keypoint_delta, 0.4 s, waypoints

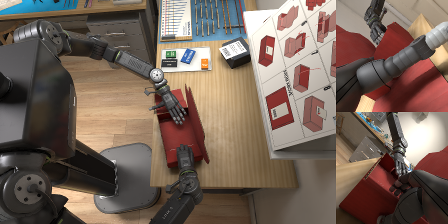R -32 873 206, -4 95 31, -14 -31 94, 49, tips 13 10 105, 17 71 105, 3 72 105, -10 71 102, -23 70 92. L -60 926 427, 33 90 -30, -31 40 86, 81, tips 102 -1 26, 19 -123 78, 4 -126 89, -14 -122 82, -34 -104 69. Base. Camera 1723, -9 90 43, 99 10 0

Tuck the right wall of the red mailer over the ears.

R499509511500496480503519458t500507500i500493500m500494500r500499500l500496500 L499497499500499502500500501t500500500i501500501m500500499r500500500l500502502 B500500500
